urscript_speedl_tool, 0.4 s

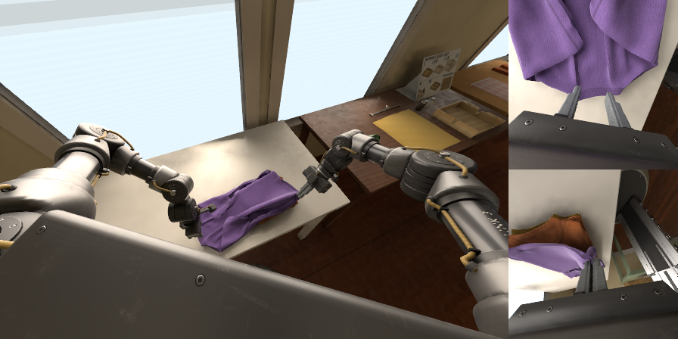R 198 653 336, -56 77 -32, 44 -6 -90, 3. L -232 737 216, 0 100 0, 25 0 -97, 45. Base. Head 14 54. Camera 788, 0 81 58, 100 0 0

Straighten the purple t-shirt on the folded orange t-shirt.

speedl(in_tool([0.000, 0.000, 0.000, 0.00, 0.00, 0.00]), a=5) # right
rq_move(248) # right
speedl(in_tool([0.035, -0.023, -0.031, 0.00, 0.00, 0.62]), a=5) # left
rq_move(152) # left
set_base([0.000, 0.000, 0.000])
set_head([0.00, 0.00])
